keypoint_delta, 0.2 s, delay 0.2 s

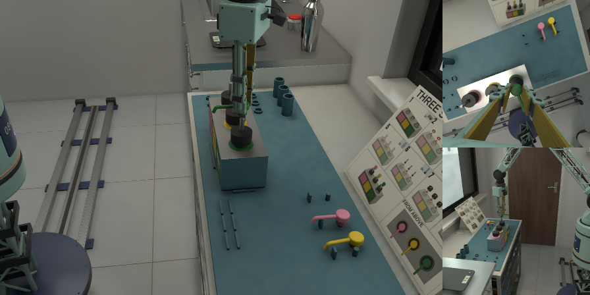R 53 467 853, 0 100 0, -36 0 -93, 32. Base. Camera 716, 0 58 81, 100 0 0

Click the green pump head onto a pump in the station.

R499504500489499471512499530 B500500500
